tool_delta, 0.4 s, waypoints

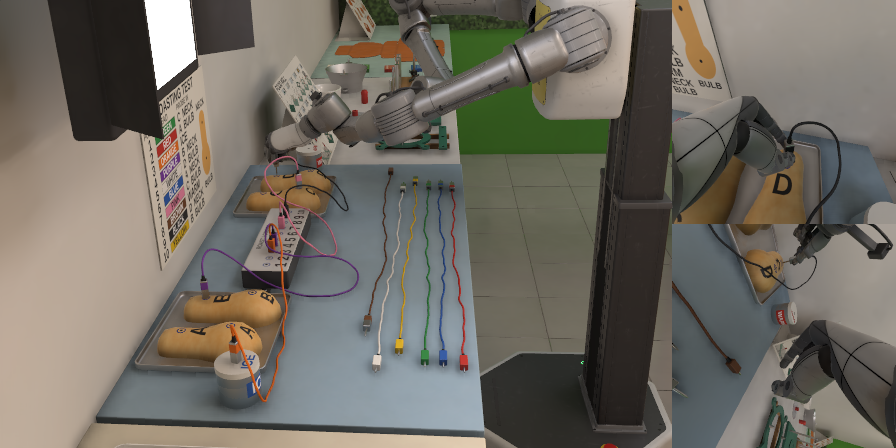R 120 693 2121, 8 74 66, -99 0 13, 12, tips 15 31 134, 17 71 136, 7 47 80, -11 43 71. L -196 709 2028, -26 80 54, 92 4 38, 2, tips 16 -37 134, 17 -62 136, 7 -49 68, -11 -46 60. Base. Camera 801, -2 41 91, 100 5 0

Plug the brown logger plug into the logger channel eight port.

R500500500500500500501t500500500i500499500m500500500r500500500 L492500511500500500498t505490497i502511496m500501501r500500500 B500500500
